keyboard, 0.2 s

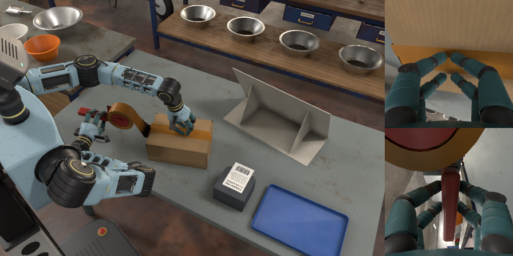R -394 929 946, 21 -1 98, -5 100 2, 15, tips 19 -14 129, 19 17 130, -19 16 131, -19 -15 130. L -39 935 869, 23 97 8, -95 20 23, 4, tips 18 10 131, 19 -11 131, -19 -11 131, -19 11 131. Base. Camera 1839, -1 73 68, 100 1 0

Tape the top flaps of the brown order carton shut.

R> d3 f2 s1 x15 L> z6 thumb 0 1 0
